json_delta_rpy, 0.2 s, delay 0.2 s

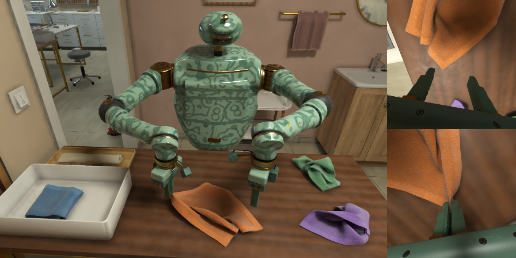R 535 -160 67, 0 0 -100, 90 -43 0, 4. L 585 121 119, -1 1 -100, -92 39 1, 60. Base. Camera 1153 -40 686, -86 -5 -51, -6 100 0

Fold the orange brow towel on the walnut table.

{"right": {"position": {"x": -7.8, "y": -2.6, "z": 4.6}, "rotation": {"roll": -0.2, "pitch": 0.2, "yaw": -0.8}, "grip": 0.01}, "left": {"position": {"x": 3.4, "y": -15.1, "z": -4.0}, "rotation": {"roll": 0.4, "pitch": -0.2, "yaw": -1.8}}}
